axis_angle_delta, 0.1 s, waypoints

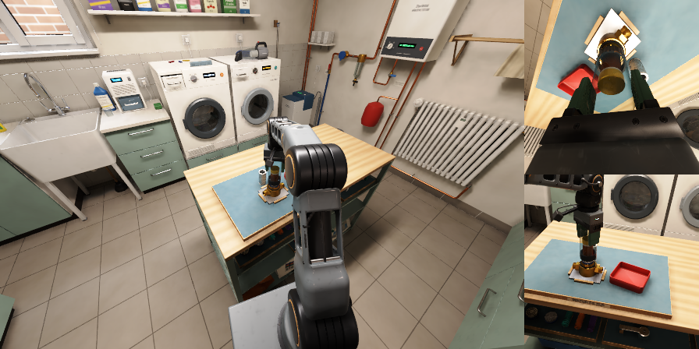R 565 -97 185, 0 0 -100, 42 91 0, 57. Camera 20 140 656, 72 -23 -66, -31 -95 0

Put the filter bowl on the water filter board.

position: -0.1 0.0 6.7; rotation: 0.00 0.00 -1.00 15.6; gripper: 4.8
